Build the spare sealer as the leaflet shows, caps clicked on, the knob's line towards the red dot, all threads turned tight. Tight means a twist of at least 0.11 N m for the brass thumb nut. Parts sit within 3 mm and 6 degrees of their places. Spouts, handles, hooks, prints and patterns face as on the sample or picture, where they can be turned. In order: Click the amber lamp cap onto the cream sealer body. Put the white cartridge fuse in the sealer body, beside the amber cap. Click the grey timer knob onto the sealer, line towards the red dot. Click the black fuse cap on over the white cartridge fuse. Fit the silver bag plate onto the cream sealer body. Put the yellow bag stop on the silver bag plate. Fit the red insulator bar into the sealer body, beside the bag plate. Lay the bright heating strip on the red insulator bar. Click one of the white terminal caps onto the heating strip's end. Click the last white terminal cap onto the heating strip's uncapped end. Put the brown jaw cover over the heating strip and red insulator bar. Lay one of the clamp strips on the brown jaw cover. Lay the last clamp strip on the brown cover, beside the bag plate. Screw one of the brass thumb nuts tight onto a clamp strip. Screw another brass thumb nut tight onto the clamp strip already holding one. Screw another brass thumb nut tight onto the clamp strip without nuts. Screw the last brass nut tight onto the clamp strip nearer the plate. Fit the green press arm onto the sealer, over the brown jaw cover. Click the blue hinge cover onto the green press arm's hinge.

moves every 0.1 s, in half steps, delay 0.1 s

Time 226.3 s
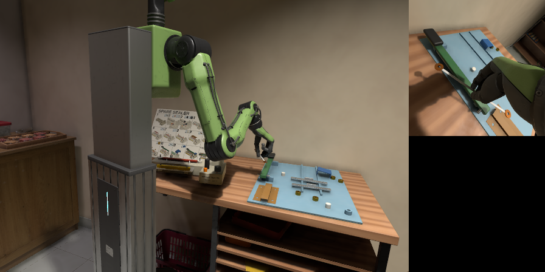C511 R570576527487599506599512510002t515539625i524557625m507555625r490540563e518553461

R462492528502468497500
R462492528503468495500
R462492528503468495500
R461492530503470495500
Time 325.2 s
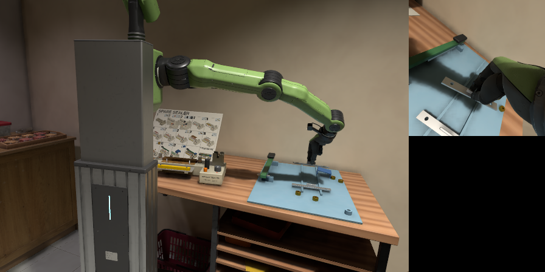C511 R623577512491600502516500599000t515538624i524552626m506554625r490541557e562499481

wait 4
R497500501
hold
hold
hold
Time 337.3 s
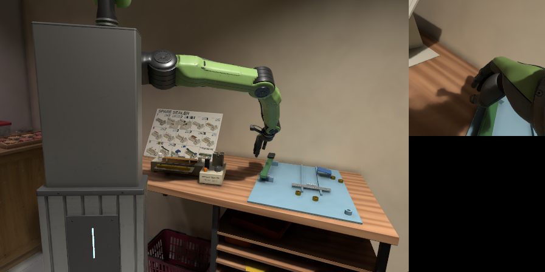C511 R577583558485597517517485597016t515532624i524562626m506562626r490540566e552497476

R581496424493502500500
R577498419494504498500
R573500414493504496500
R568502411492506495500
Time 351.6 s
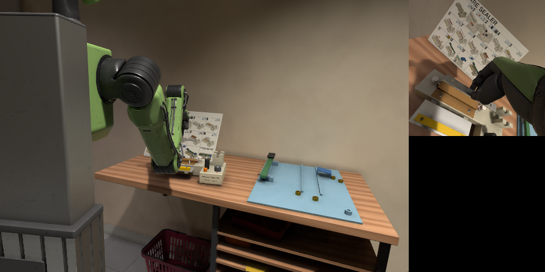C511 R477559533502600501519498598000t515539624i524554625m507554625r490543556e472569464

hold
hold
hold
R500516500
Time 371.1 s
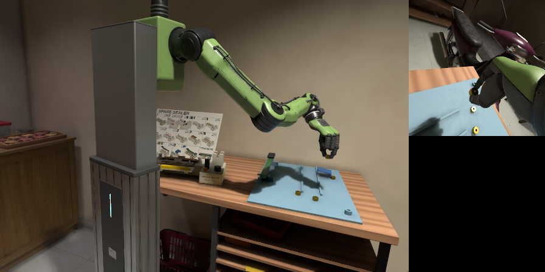C511 R624561481507600494535492407007t516531624i515563625m506545564r490543557e556524458

B447499523
B440499525
B435499527
B431498530
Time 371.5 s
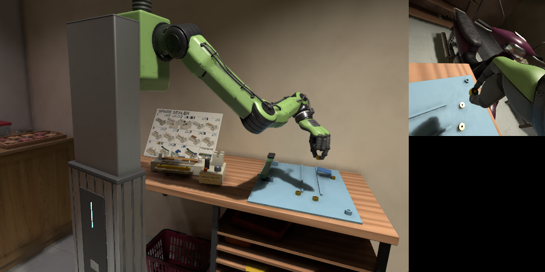C511 R611561475507600494540492409007t516531624i515563625m506545564r490543557e545524448

B430498531
R499498502 B431498530
B434498528
B438498526
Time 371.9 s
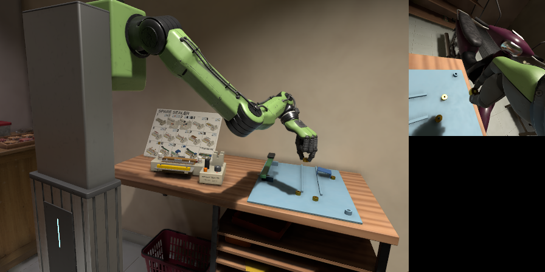C511 R594561465508600495548492413007t516531624i515563625m506545564r490543557e531524433

B445499523
B454499519
B464499516
R501502503 B474499511
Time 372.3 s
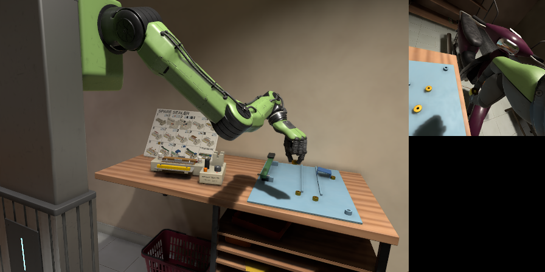C511 R582561456508600496554492416007t516531624i515563625m506545564r490543557e521524420

B486500505
B495500503
Rt500507498 B499500509
R502502504 B497500519
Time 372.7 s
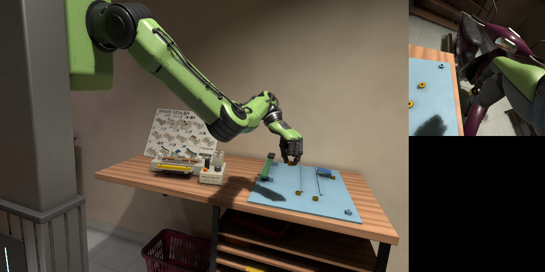C511 R578561453509600496556492418007t516531624i515563625m506545564r490543557e518524415

B494500530
B491499539
R496496499 B489499548
B487499555
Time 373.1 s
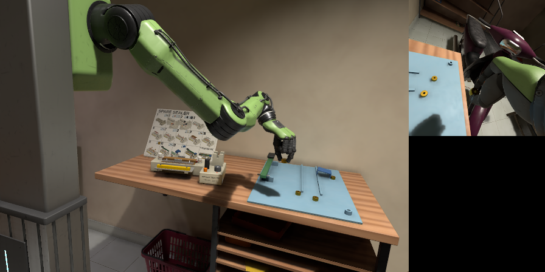C511 R574561464509600497562492422007t515531624i515563625m506545564r490543557e517524422

B486499561
B485499568
R499500502500500500500 B484499574
B483498578
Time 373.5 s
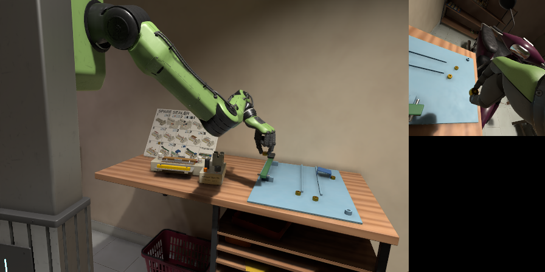C511 R562561487509600498575492434007t515531624i515563625m506545564r490543557e513524435

B482498581
B481498583
B481498584
B481498584
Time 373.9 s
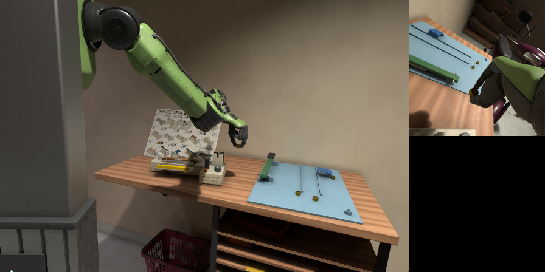C511 R539561514509600500588492453007t515531624i515563625m506545564r490543557e504524452

B482498582
B482498580
B483498577
B484498572
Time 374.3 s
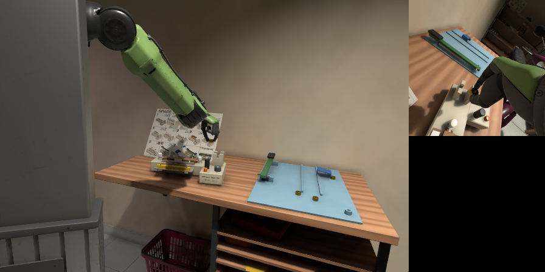C511 R510561534509600503597492476007t515531624i515563625m506545564r490543557e491524466

B486499565
B487499559
R500500500 B489499553
B490499545
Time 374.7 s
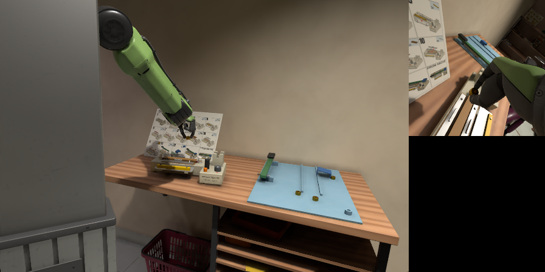C511 R484561545508600504600492495007t515531624i515563625m506545564r490543557e478524475

B493499535
R502500501 B495499526
B497499517
R502500501
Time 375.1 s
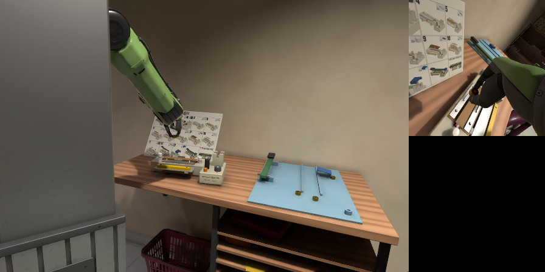C511 R468561549508600505600492505007t515531624i515563625m506545564r490543557e470524478

hold
hold
hold
R498502499 B500500500
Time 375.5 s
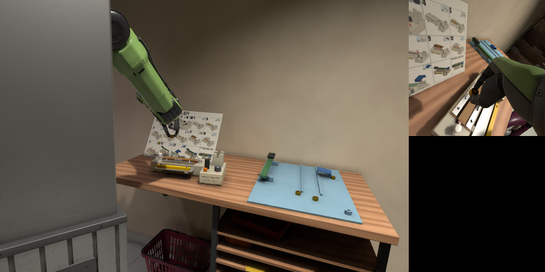C511 R467561550508600505599492507007t515531624i515563625m506545564r490543557e470524479

R498514499499508502500
R498528499497516505500
R497542498496522507500
R496548499496524507500
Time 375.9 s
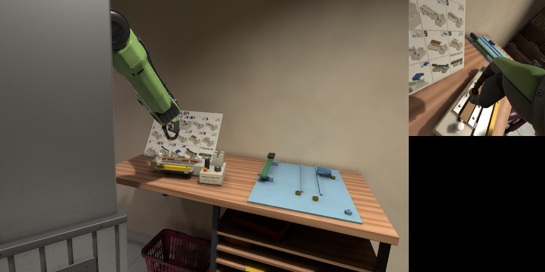C511 R467565549506600503600494499007t515531624i515563625m506545564r490543557e467524479

R494554498496524507500
R496552499497522505500
R497550498499516504500
R498542499501510503500
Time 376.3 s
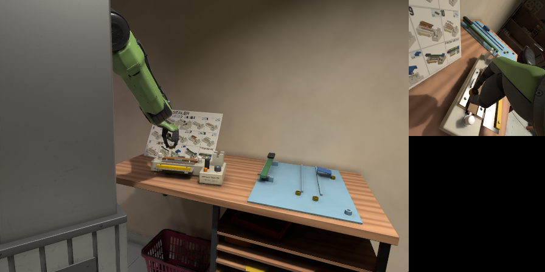C511 R466576549502600500599498483007t515531624i515563625m506545564r490543557e461525482

R499534497501504503500
R498522499
R500512500
R500504500
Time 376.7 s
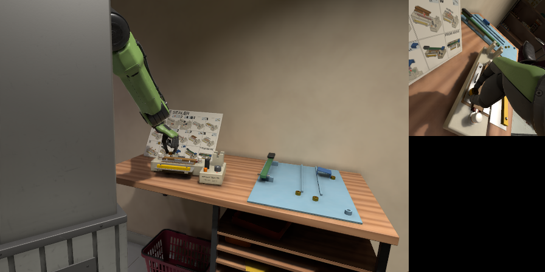C511 R465582549500600500598500480007t515531624i515563625m506545564r490543557e458526482

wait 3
R500500500
R500504500499498502500
R500508500
R497508501
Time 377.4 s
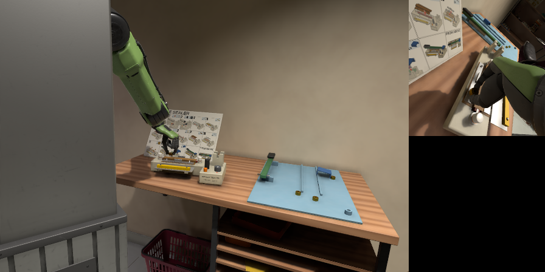C511 R465583549499600499598500481007t515531624i515563625m506545564r490543557e458526482

R498506499
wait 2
R500500500
hold
Rt500505499i501494499
Rt500502500i500498500
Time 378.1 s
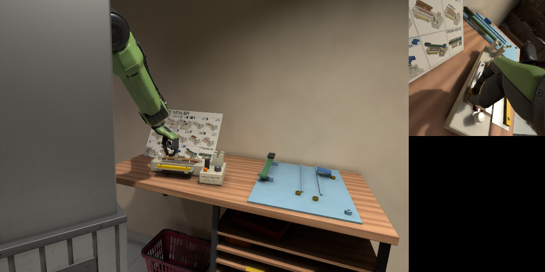C511 R465584549499600500598501481008t515531625i515563626m506545564r490543557e457526482

Rt500499500i500501500
R502500501t500498500i500502500
R501500498501500498500
R501500491
R499500483501500496500
R512498482499500494500
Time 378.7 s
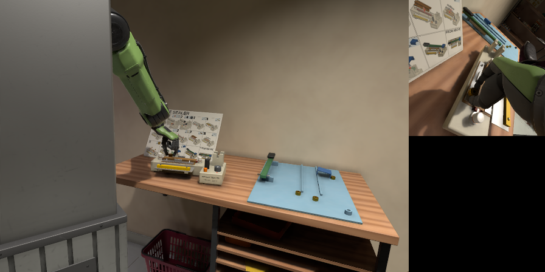C511 R466584548500600500598500481011t515529624i516565626m506545564r490543557e458527481

R522498488499500494500m500500502r500499502
R514500507498500499500r500499503
R503502524499502504500t499505499m500500502r500499503
R510500533501500506500t501507499m500500502
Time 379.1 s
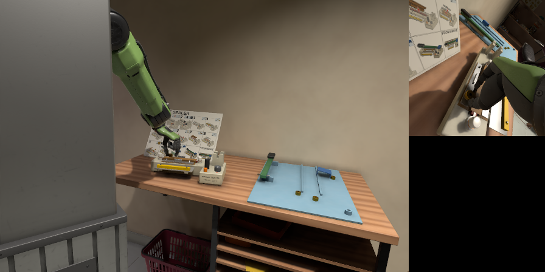C511 R468584547502600499598498481016t513523625i516565626m507545566r490542560e460527480

R514500533502500504500t503508499
R490500522503500507500t505509498
R460500507502500508500t504511498m500499501
R463498487501500503500t501504499m500499501r500500501
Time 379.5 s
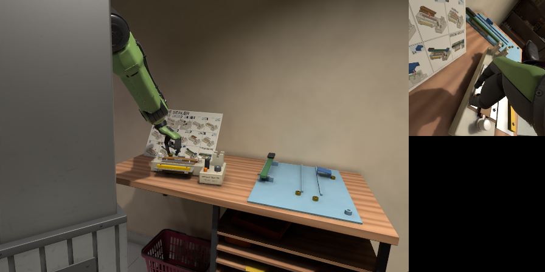C511 R467585552497600501598503481010t516530624i516565626m507544568r490542561e457524484

R487496472501500496500t499498501m500499503r500499503
R494500465499500494500t499496501i499497499m500500502
R492500468498500496500i499495499m500500502
R513500480497502493500i500495498m500500502
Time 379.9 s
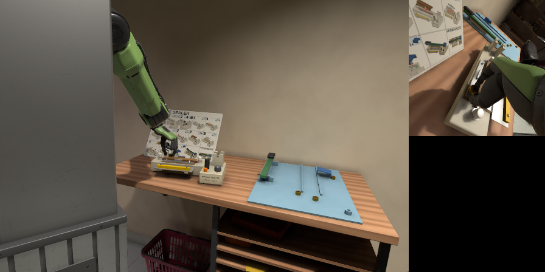C511 R463584547499600501598501481011t515530624i515568626m507543570r490541563e457527481

R540500490498502492500i500495499
R533500505498502496500i499498499
R516502523501500503500i500501500
R511502534501500506500t501505499
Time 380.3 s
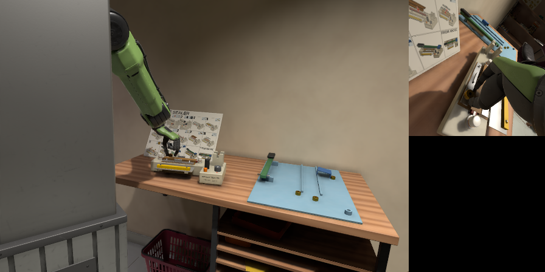C511 R467584547501600500598499481013t513525625i515563625m507543572r490541564e459527480

R516500534502500504500t504506499
R492500523501500506500t505508499i500501501
R462498506503500507500t504508499
R464498486501500503500t501502500
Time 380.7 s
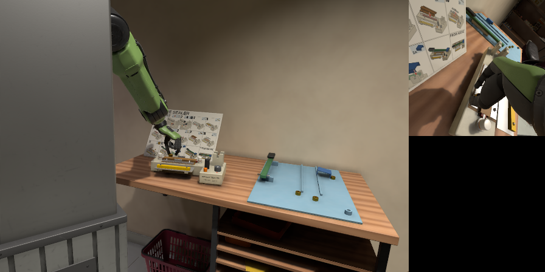C511 R466585553497600500598503481010t516530624i515565625m507543572r490541564e457524484

R488498471499500494500t499498501m500500501r500500501
R494502465t499497500i499497499
R491500470498500496500t499498500i499495498r500500501
R513500480499500494500i500495499
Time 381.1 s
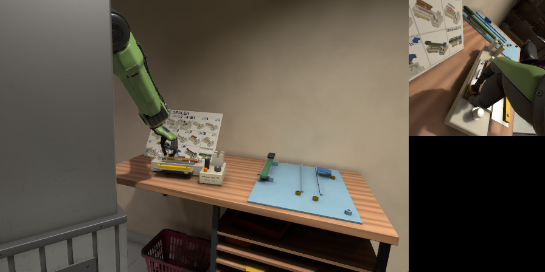C511 R463585547499600500598501481012t516529624i515568626m507543573r490541564e457527481

R540500490498502492500i500495499
R533500508498502496500
R515500524499500504500t500507499i499500500
R516500534t502512498i500501500
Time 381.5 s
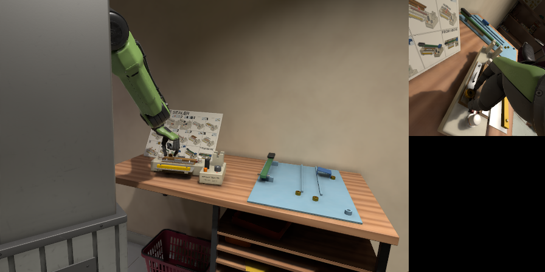C511 R467584547501600500598499481018t513521625i515563625m507543573r490541565e459527480

R517500533502500504500t501507499i500502500r500500501
R490498519501502506500t503508499
R458498506503500507500t502508499
R463498487502500501500m500500501
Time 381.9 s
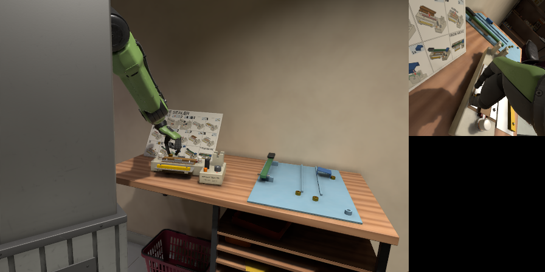C511 R466585553497600500598503481010t515530624i515565625m507543573r490541566e456524484

R490500472499500494500t500499500
R494502465t499497501i499497500
R489500469498500496500i499495500
R513498480499500494500t500498500i500495499
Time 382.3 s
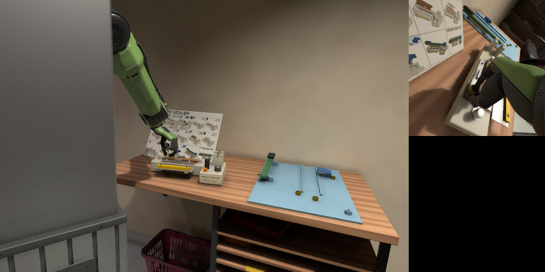C511 R463584548499600500598501481012t515529624i515569626m507543574r490541566e457527481

R540500490498500492500i500495499
R533500505498502496500i499497500
R515498522501502503500t501507499i500501500
R516500534501500506500t502512498
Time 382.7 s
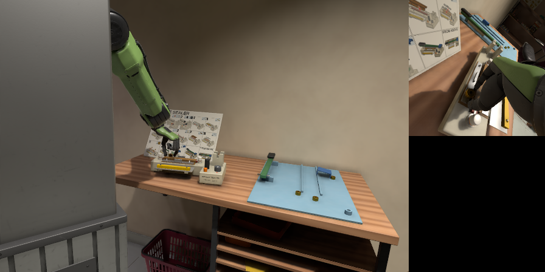C511 R467584547501600500598499481019t514519625i515563625m507543574r490541566e459528480

R519500534t501507499i500502500
R491498521501500506500t502507499
R458498506503500507500t501507499
R461498486501500503500t500502500
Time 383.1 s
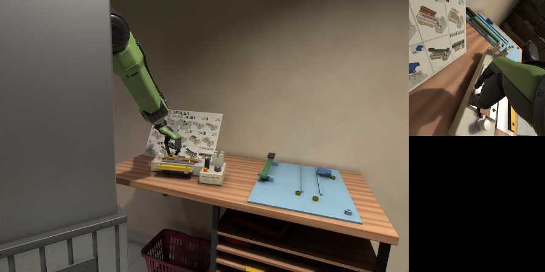C511 R466585553497600501598503481010t515529624i515565625m507543574r490541566e457524484

R488500471498500496500t500499500
R497502465497502493500
R492500468t499498500i499494499
R513498480499500494500
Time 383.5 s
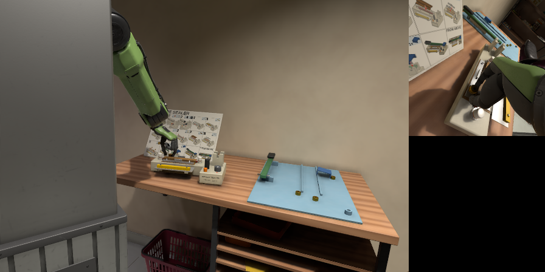C511 R463584548499600500598501481011t515529624i515568626m507543574r490541566e457527481

R540500490498500492500i500495499
R533500505498500496500
R512500522499500504500i500501500
R510502533501500506500t502503500
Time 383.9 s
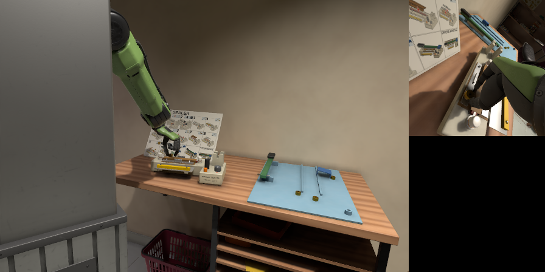C511 R468584547501600500598499481012t512526624i515563625m507543574r490541566e460527480

R515500536502500504500t505504500
R491500525503500507500t507506500
R461498508503500507500t505507499
R462498485501500503500t501502500
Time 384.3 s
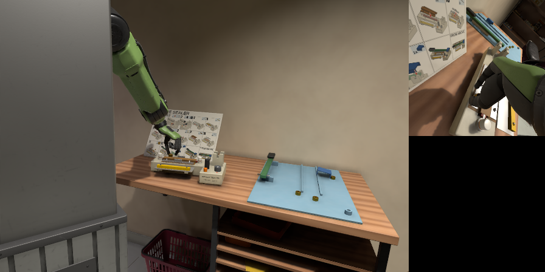C511 R466585553497600501598503481010t516529625i515565625m507543574r490541566e457524484

R488498471499502494500t499499500
R494502465t498499500
R492500468498500496500i499494499
R514500478497500493500i500494499
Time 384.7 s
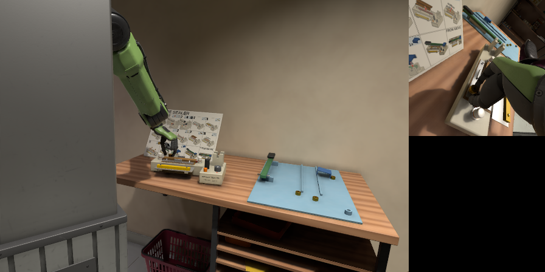C511 R463584548499600501598501481012t516529624i515569626m507543574r490541566e457527481

R540500490498500492500i500495499
R533500505498500496500i499498499
R515498522501500503500i499501500
R515500532501502506500t502511498i500502500
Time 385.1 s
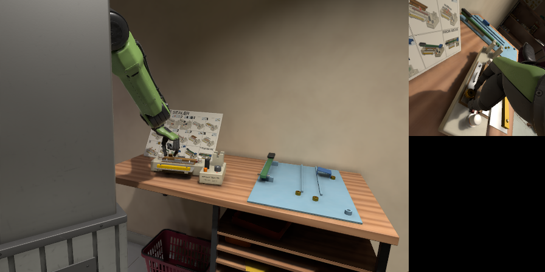C511 R467584547501600500598499482019t513519625i515563625m507543574r490541566e459528480

R517500533i500502501
R488500521501500506500t503507499
R460498507503500507500t502508499
R464498486501500503500t500502500
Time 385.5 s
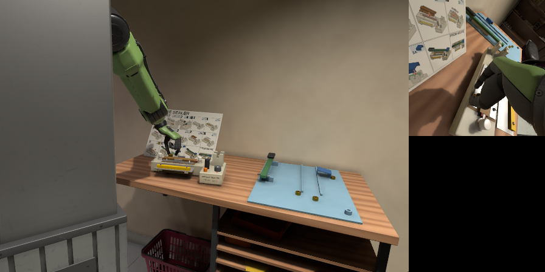C511 R466585553497600501598503481010t515529624i515565626m507543574r490541566e456524484

R488498471499500494500t500499501
R494502465t499498501i499497499
R488500468t499498500i499495498
R497500479498500496500i500494499
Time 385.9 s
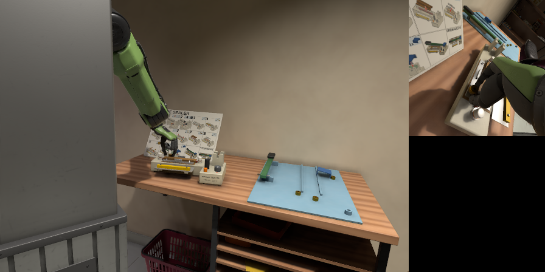C511 R463584548499600501598501481012t515529625i515569626m507543574r490541566e457527481

R514500490498500496500i500495499
R515500491i499495499
hold
hold
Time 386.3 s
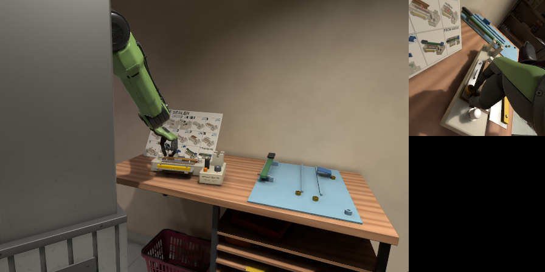C511 R464585546501600500598499482011t515527624i516562625m507543574r490541566e459528479

Ri499501500
R504500498t500503500i499502501
R518500498499500497500i499503501
R530500498499500494500t501504499i500502500
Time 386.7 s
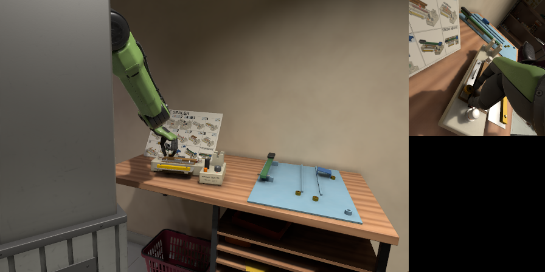C511 R465584546501600500598499481013t515525625i515563625m507543574r490541566e459528479

R521500512500502500500t501508499
R510502525499502504500t502513498
R514502533501500506500t504517498
R517500533502500504500t503509498
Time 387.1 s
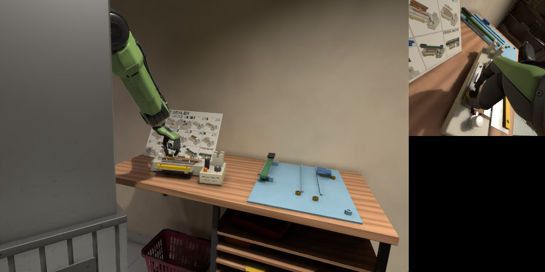C511 R467584549500600499598500480015t513524625i515565625m507543574r490541566e458527481

R491498521504500505500t504510498
R461498505503500507500t502510498
R464498486501500503500t500503499
R489498473498500496500t499497501
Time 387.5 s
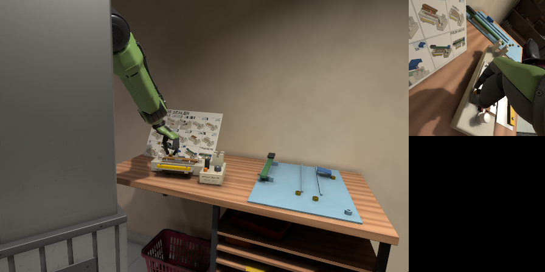C511 R464584552496600501598504480007t517533623i515567625m507543574r490541566e455525484

R493502467t498495501
R491500470499500497500i500495500
R513498480499500494500i500495500
R541500489498500492500t500499500
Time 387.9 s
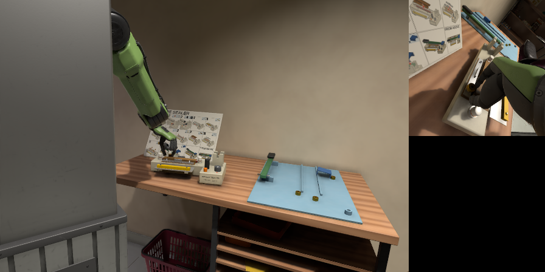C511 R463584547499600501598501481011t515529624i516567626m507543574r490541566e457528480

R533500505498500496500
R516502520501500503500i500501499
R512502532501500506500t501505500i500501500
R516500534i500502500
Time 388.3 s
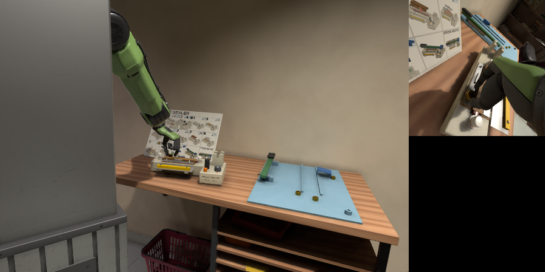C511 R467584548500600500598500481014t512525625i515564625m507543574r490541566e459527481

R492500523501502506500t505507499
R461498508503502507500t504509498
R464498486501500503500t501503499
R488498471499500494500t500499500
